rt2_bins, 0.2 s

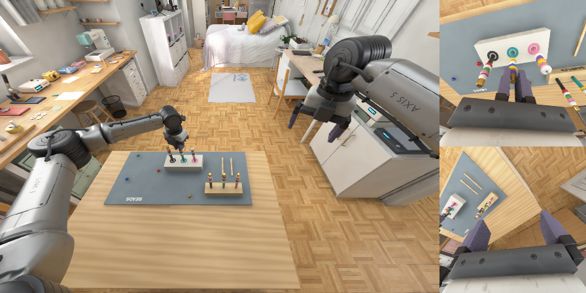R 624 -13 431, 0 0 -100, 0 -100 0, 94. L 524 457 171, 0 0 -100, 18 -98 0, 13. Base. Camera 226 41 703, 56 35 -75, 53 -85 0

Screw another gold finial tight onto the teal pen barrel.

0 128 128 128 128 128 128 0 128 128 128 127 127 66 193 128 128 128
